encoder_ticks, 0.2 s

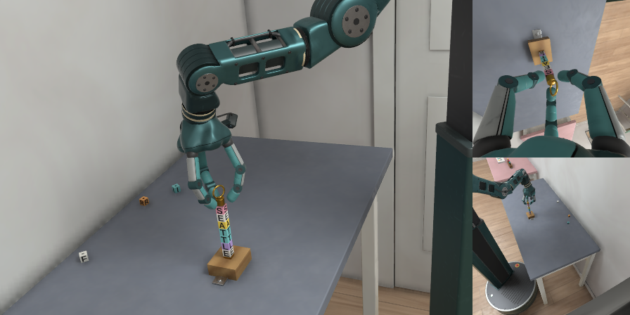R joints -102 40 50 -25 -87 -97, -15 501 160, -25 -9 -97, -91 -31 26, 27, tips 0 -22 152, 19 11 153, -19 11 153. Torso joints 839. Camera -872 530 644, 90 -7 -43, -14 -98 -12
892,2507,2612,1766,1058,950,27,0,-22,152,19,11,153,-19,11,153,839

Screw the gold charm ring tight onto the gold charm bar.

892,2494,2638,1812,1172,647,27,0,-21,153,19,11,153,-19,11,153,839
